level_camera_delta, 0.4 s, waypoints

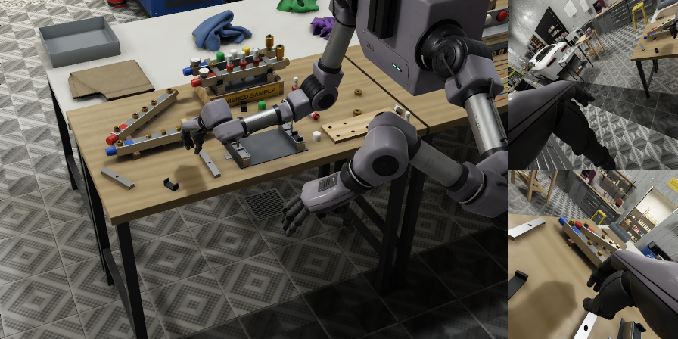R -204 1260 1738, -4 100 6, -67 -7 74, 20, tips 15 29 124, 22 65 126, 5 64 125, -11 40 66, -27 38 59. L 122 877 957, 0 100 0, 98 0 -19, 96, tips 15 12 123, 26 -105 124, 5 -106 125, -16 -106 122, -40 -102 103. Base. Camera 1335, 0 61 79, 100 1 0

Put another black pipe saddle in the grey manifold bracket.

R419526409499479499501t500500500i500500500m500499500r500500500l500500500 L500500500500500500500t500500500 B500500500
